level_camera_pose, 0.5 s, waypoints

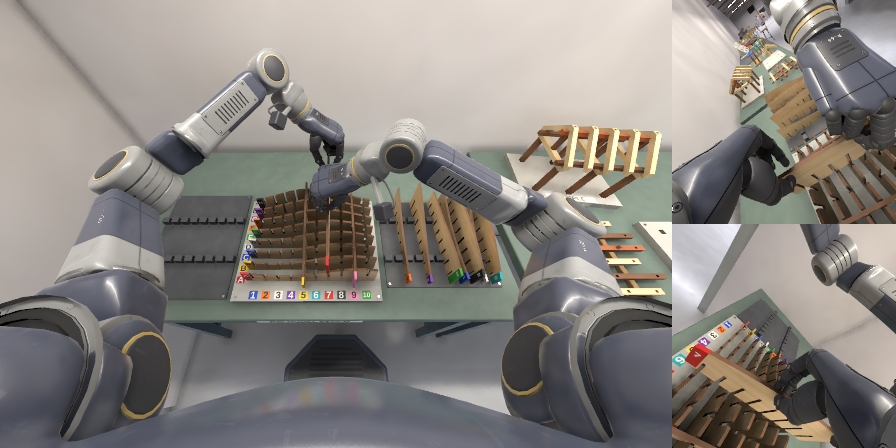R -20 435 328, -8 98 20, -100 -8 1, 1, tips 15 39 123, 24 54 125, 6 55 125, -10 43 56, -22 42 51. L -20 415 454, 0 100 -5, -100 0 0, 5, tips 15 -32 124, 16 -61 125, 6 -43 74, -10 -40 66, -22 -39 59. Base. Head 0 57. Camera 664, 0 84 54, 100 0 0
R495609332492598520400492501001t500500500i500500500m500500500r500500500l500500500 L495604363500600495400500500005t500500500i500500500m500500500r500500500l500500500 B500500500 E500500

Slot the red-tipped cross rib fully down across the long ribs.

R495609332493598520400492501000t502517493i498491497m500493496 L495606363500600495400500500004t500498500i500501500
